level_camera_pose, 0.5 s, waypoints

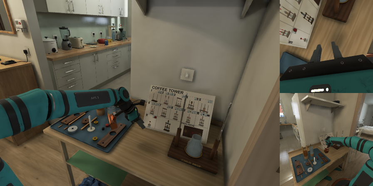R 36 540 691, 57 82 8, 14 -1 -99, 34. Base. Camera 676, 2 44 90, 100 -4 0
R509635423557582508514499401034 B500500500

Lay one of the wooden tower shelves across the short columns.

R478636439540591505514499401021
